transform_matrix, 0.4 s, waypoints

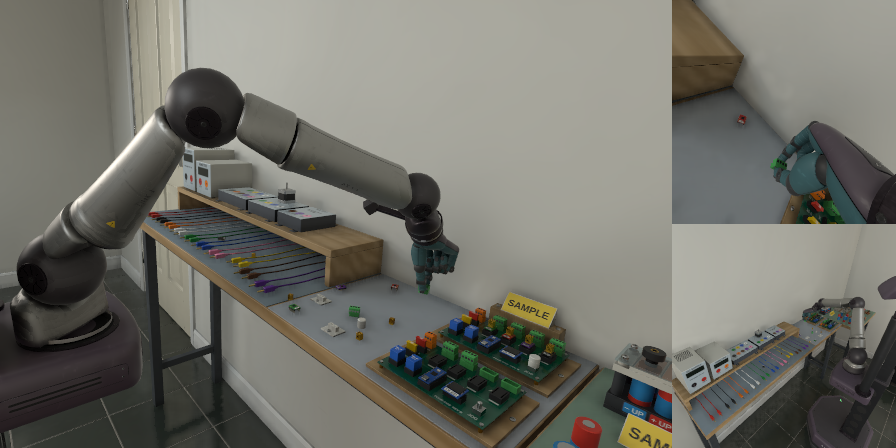R 637 -265 62, 6 1 -100, 97 25 6, 0, tips 15 37 124, 16 59 125, 7 44 63, -10 41 57, -22 41 51. Base. Camera -24 -720 375, 65 72 -24, 75 -66 6
matrix: -0.247 0.967 0.057 0.637 0.969 0.246 0.015 -0.265 0.000 0.059 -0.998 0.062; gripper: 0.000; thumb: 0.015 0.037 0.124; index: 0.016 0.059 0.125; middle: 0.007 0.044 0.063; ring: -0.010 0.041 0.057; little: -0.022 0.041 0.051
base: 0.000 0.000 0.000

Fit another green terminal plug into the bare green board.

matrix: -0.092 0.994 0.056 0.574 0.996 0.092 0.010 -0.378 0.005 0.057 -0.998 0.080; thumb: 0.019 0.065 0.112; index: 0.021 0.032 0.113; middle: 0.007 0.045 0.063; ring: -0.010 0.042 0.056; little: -0.021 0.041 0.052
